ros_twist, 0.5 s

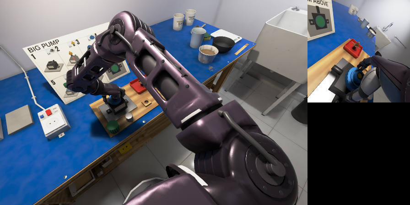R 538 -129 93, 0 1 -100, -1 -100 -1, 68, tips 11 -1 104, 20 79 105, 6 79 105, -8 34 52, -18 33 46. Base. Camera 111 -45 580, 48 -36 -80, -60 -80 0

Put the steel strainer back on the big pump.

twist: {linear: {x: -0.011, y: -0.005, z: 0.069}, angular: {x: 0.14, y: -0.21, z: 0.57}}
gripper: {position: 0.067}
thumb: {thumb_x: 0.002, thumb_y: 0.001, thumb_z: 0.000}
index: {index_x: 0.000, index_y: 0.000, index_z: 0.000}
middle: {middle_x: 0.000, middle_y: 0.000, middle_z: 0.000}
ring: {ring_x: 0.000, ring_y: -0.001, ring_z: 0.002}
little: {little_x: -0.001, little_y: 0.000, little_z: 0.004}
cmd_vel: {linear: {x: 0.000, y: 0.000}, angular: {z: 0.000}}
